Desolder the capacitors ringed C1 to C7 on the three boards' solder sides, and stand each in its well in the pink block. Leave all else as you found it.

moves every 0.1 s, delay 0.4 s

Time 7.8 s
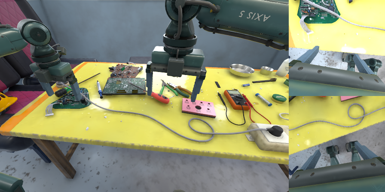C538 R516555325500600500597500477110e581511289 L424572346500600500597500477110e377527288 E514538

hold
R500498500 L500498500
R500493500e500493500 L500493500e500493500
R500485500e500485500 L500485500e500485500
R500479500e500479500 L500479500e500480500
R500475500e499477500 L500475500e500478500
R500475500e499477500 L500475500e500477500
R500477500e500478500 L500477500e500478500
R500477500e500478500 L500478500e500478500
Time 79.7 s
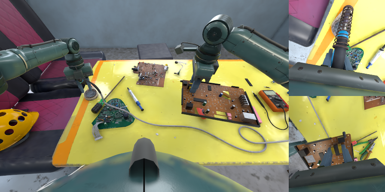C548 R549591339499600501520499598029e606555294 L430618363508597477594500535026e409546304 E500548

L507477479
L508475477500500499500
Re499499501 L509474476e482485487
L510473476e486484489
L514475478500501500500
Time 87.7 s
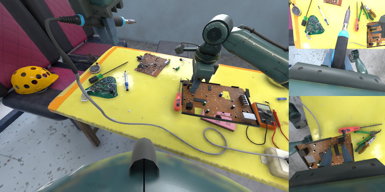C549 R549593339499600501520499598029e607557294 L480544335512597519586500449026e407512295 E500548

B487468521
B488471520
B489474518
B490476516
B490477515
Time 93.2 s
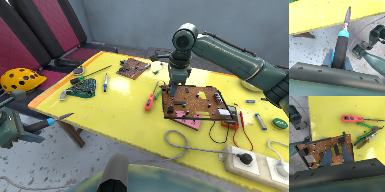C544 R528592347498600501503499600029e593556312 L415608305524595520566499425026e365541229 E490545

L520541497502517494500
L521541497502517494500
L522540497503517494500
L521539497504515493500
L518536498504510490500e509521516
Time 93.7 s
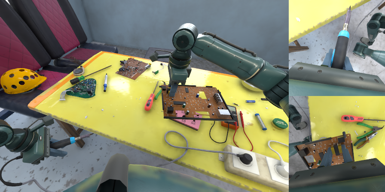C544 R528592347498600501503499600029e593556312 L425629304537591517544499410026e366546236 E490545

L515532499504505487500
L512529500505500485500
L510528500505497483500
L510526501505496482500
L511525501506496482500
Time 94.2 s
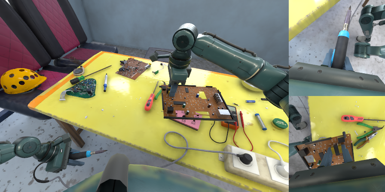C544 R528592347498600501503499600029e593556312 L436652302557582511520500402026e371560248 E490545

L512524502506496482500
L513523503505496482500e528546485
L513521503505496483500e533545487
L512519502504496485500e534538493
L510513502503496489500e528526498
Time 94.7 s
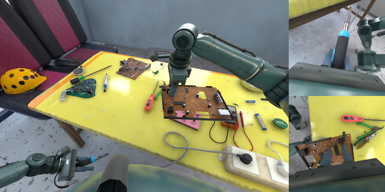C544 R528592347498600501503499600029e593556312 L442667303579558522527501404026e380581242 E490545

L507509501502498493500e520517500
L503504501501499497500e510508501
hold
hold
hold
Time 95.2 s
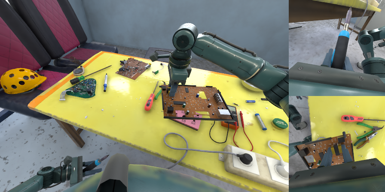C544 R528592347498600501503499600029e593556312 L448676304588535531533500406026e395599239 E490545

hold
hold
hold
hold
hold
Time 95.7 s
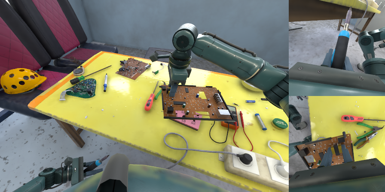C544 R528592347498600501503499600029e593556312 L448676304589534531533500406026e396599239 E490545

R494503498e496497503
R486508497e492494506
R474515495e483499509
R465521493
R459526491499499499500
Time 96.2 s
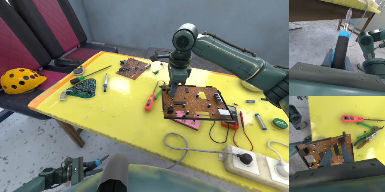C544 R528592347498600501503499600029e593556312 L448676304589534531533500406026e396599239 E490545

R457527492
R456528491499499498500
R456527491
R456527491
R456527491
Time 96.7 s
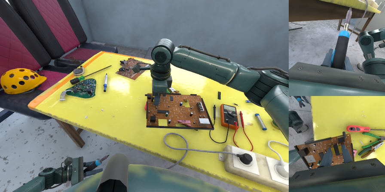C544 R509605343499600500503500600029e579560317 L448676304588535531533500406026e396599239 E490545

R457528490
R458529489
R461529489500500499500
R464527489
R474520491
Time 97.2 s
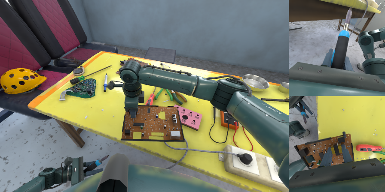C544 R484620339500600500502500600029e557567318 L448676304588535531533500406026e396599239 E490545

R484512494
R493505497
hold
hold
hold
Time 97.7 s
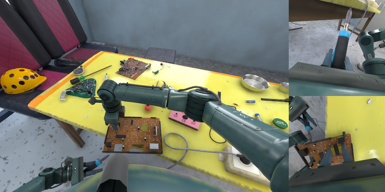C545 R467629331500600501502499600029e541569312 L447673301588534531533500406026e395596236 E490545

hold
hold
hold
hold
hold
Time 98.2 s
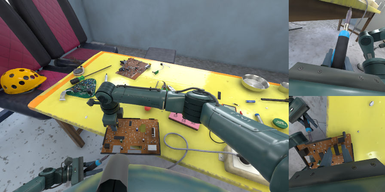C544 R468633333500600501502499600029e540573314 L448676304588534531533500406026e396599239 E490545

R500501500499500499500
R500504501
R500507500
R501509500
R501508500
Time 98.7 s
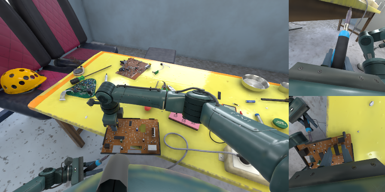C544 R468634333500600501502499600029e540573314 L448676304589534531533500406026e396599239 E490545

R500505500
hold
hold
hold
R501500500
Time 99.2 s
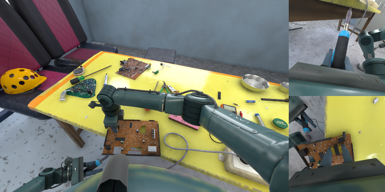C544 R468638334500600500502500600029e539575313 L448676304589534531533500406026e396599239 E490545

R501502500
R500503500
R500503500
R500503499
R501503499
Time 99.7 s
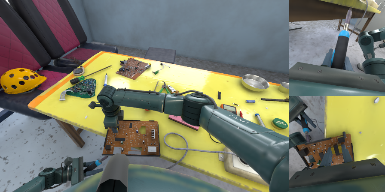C544 R468639334500600500502500600029e539575313 L448676304588534531533500406026e396599239 E490545

R500503500
R500504500
R500504500
R500500500
hold
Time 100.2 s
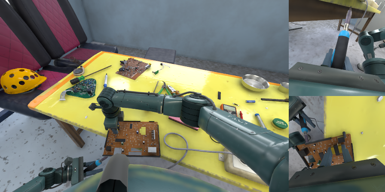C545 R466637331501600500501500600029e537572309 L447673301588534531533500406026e395596236 E490545

hold
hold
hold
hold
R500500500499500501514
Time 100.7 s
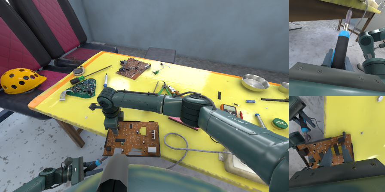C544 R468640334501600500501500600029e538575312 L448676304589534531533500406026e396599239 E490545

hold
hold
R500500500500500500500
R500498500 L502500498
R500494500 L507499495e501502492
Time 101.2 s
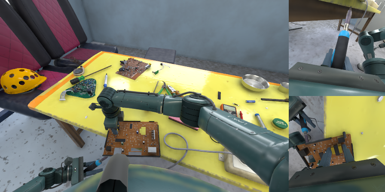C545 R466637331501600499501501600044e537572309 L447673301588534531533500406026e395596236 E490545

R500489500500501500500 L513498490e502504485
R500483499500502500500 L521498485e503505479
R501481497500504500480 L524498483e502504480
R502485496500509500500 L520498486
R503490494500513500500 L512498491
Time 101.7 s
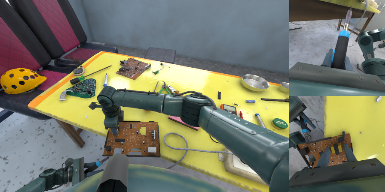C544 R468638334501600500502500600043e539575313 L451676302588535531533500406026e396600236 E490545

R504495493500516500500 L505499496
R505497492500518500500
R504498491499518500500 L500500500
R504498492499518500500
R505499492500518499500
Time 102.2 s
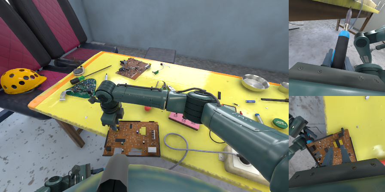C545 R467628329500600500517500598023e540570311 L459672292588534531533500406026e396598226 E490545

R504499492500518499500
R504498491500518500500
R504498492500518500500
R505498492500518500500
R505498492499518500500
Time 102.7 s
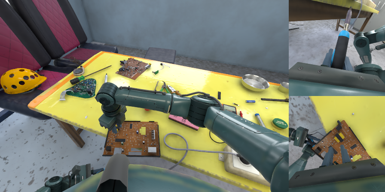C544 R471630327501600500553499585023e544577312 L460675295588534531533500406026e397601229 E490545

R504498492499518500500
R504498491500518500500
R504499491500518500500e504504498
R504498492500518500500
R504498492500518500500
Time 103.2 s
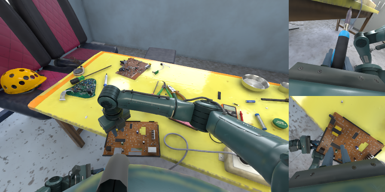C545 R472625319501600500578500562023e546578308 L459672293588534531533500406026e396598226 E490545

R505498492500517500500
R505498493500517500500
R503499493499514500500
R502499495499510499500
R501499497500506500500
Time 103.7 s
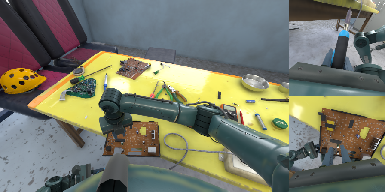C545 R475624315500600501594499533023e548581306 L459672293588534531533500406026e396598226 E490545

R500500498500503500500
hold
R500500500
hold
hold
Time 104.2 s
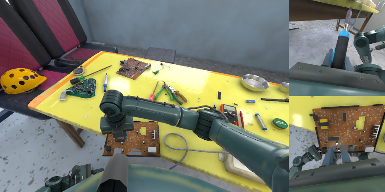C545 R476624312500600500599499516023e548583304 L459672292588534531533500406026e396598226 E490545

hold
hold
hold
hold
R500503500 L500499505
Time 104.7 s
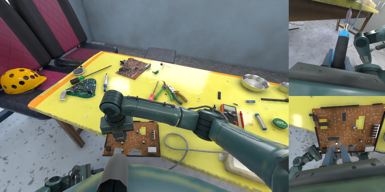C545 R476624312501600500599499516023e548583304 L459672292588534531533500406026e396598226 E490545

R500507500 L500499512
R500512500 L501498523
R499515500501500500500 L501497530
R499517500 L501496530
R499516500 L502495525
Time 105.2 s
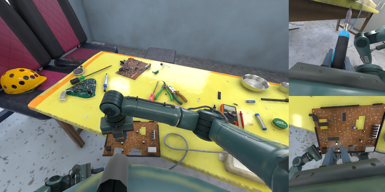C545 R476625312501600500599499516023e548583304 L458672295588534531534500406026e396598228 E490545

R500513499 L504495517
R500510499 L504495509
R500506500 L503496503
R500503501 L502497501
R500501500
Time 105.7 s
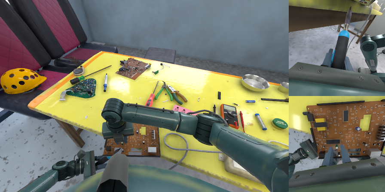C545 R475633312501600501599499516023e549586302 L459670308589534531533500406026e400599236 E490545

L500499500
R500500500500500500476
hold
hold
hold
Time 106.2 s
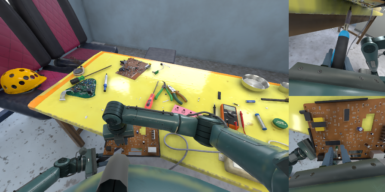C545 R475635312501600501599499516023e549587301 L461668309589534531533500406026e400599238 E490545

hold
L500500500
hold
R500498500
R500497500
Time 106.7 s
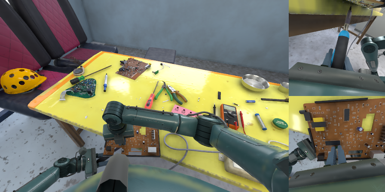C545 R475635312501600501599499516008e549587301 L461668310589534531533500406026e400599238 E490545

hold
hold
hold
L500500500500501500500
hold
hold
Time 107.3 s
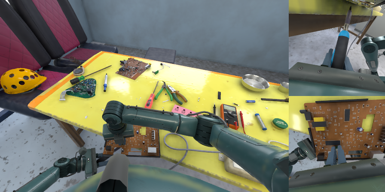C544 R477638315501600501599499516008e550590304 L462672313589534531533500406026e401602241 E490545

hold
hold
hold
hold
L499499500
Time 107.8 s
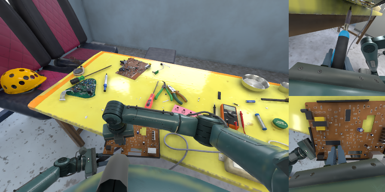C544 R477638315501600501599499516008e550590304 L462672313589534531533500405026e401602241 E490545

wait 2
L500499500
hold
L500499500
Le498498502
L500499500
L499499500
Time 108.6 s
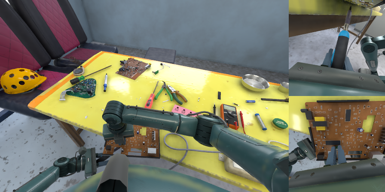C544 R477638315501600501599499516008e550590304 L462671313589534531533500405026e401602241 E490545

hold
L500499500
hold
L500499500
hold
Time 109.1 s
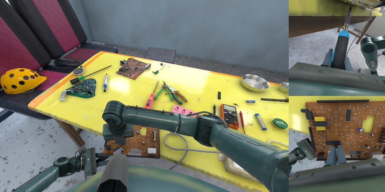C544 R477638315501600501599499516008e550590304 L462671313589534531533500405026e400602241 E490545

L500498500
hold
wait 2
L500499500
hold
L500499499
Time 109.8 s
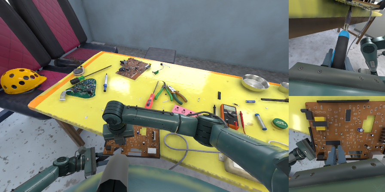C544 R477638315501600501599499516008e550590304 L462670313589534531533500405026e400601241 E490545

L500499499
L500499500
hold
L500498500
hold
L500499500
hold
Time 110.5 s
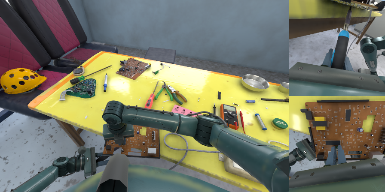C544 R477638315501600501599499516008e550590304 L462670313589534531533500405026e399601241 E490545

L500499500
L500498500
hold
hold
R500500500
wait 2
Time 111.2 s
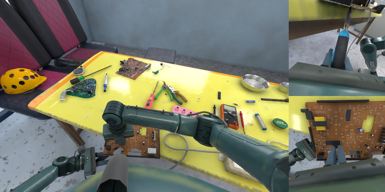C544 R477638315501600501599499516008e550590304 L462669313589534531533500405026e399601241 E490545

hold
hold
hold
hold
hold
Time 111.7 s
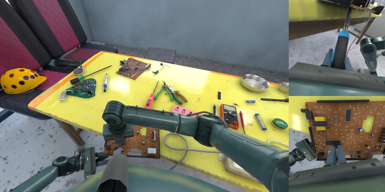C544 R477638315501600501599499516008e550590304 L462669313589534531533500405026e399601240 E490545

hold
hold
hold
hold
hold
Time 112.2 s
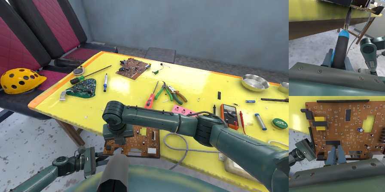C544 R477638315501600501599499516008e550590304 L462669313589534531533500405026e399601240 E490545

hold
hold
hold
hold
hold
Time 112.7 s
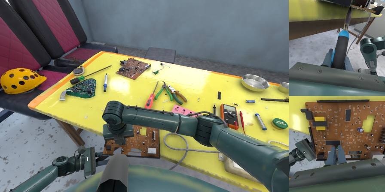C544 R477638315501600501599499516008e550590304 L462669313589534531533500405026e399601240 E490545

hold
hold
hold
hold
hold
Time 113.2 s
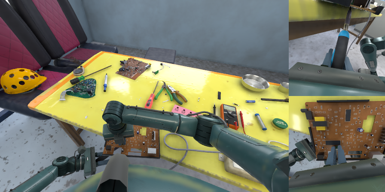C544 R477638315501600501599499516008e550590304 L462669313589534531533500405026e399601240 E490545

hold
hold
hold
hold
hold
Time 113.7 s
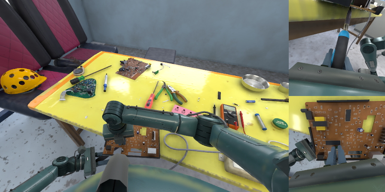C544 R477638315501600501599499516008e550590304 L462669313589534531533500405026e399601240 E490545

hold
hold
hold
hold
hold
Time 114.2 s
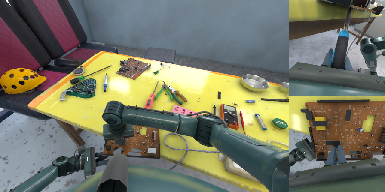C544 R477638315501600501599499516008e550590304 L462669313589534531533500405026e399601240 E490545

hold
hold
hold
hold
hold
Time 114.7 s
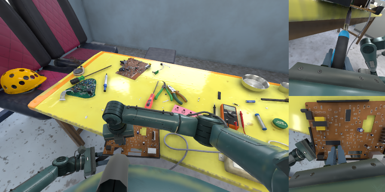C544 R477638315501600501599499516008e550590304 L462669313589534531533500405026e399601240 E490545

hold
R500495500 L494503497500499499500
R501489500 L486508494
R504482501 L475513488
R510479504500499500500 L469515485
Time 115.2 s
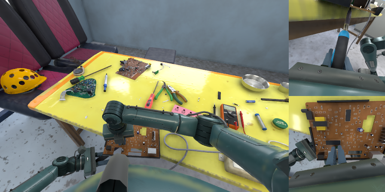C544 R477638315501600501599499516008e550590304 L462669313589535531533500405026e399601240 E490545

R523483509 L471513486
R536490514500498500500 L480508490
R546495518500497500500 L490503495500500500500
R550498520500497500500 L497501498
R552500520500498500500
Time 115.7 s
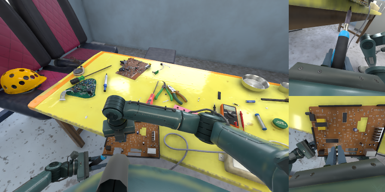C544 R480630316501600501599499517008e555587306 L450675307589534532534500406026e399602238 E490545

R552500520500497499500e546487495
R552499521500497499500
R552499521500497500500
R553500521500497500500
R552500521
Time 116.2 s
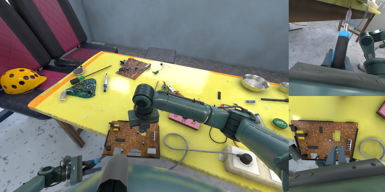C544 R506628326500600501598499521008e579583305 L447676305589534532534500406026e399602238 E490545

R552499521501498500500
R553499520501497500500
R553499520500497500500
R552499521500497499500
R549500520
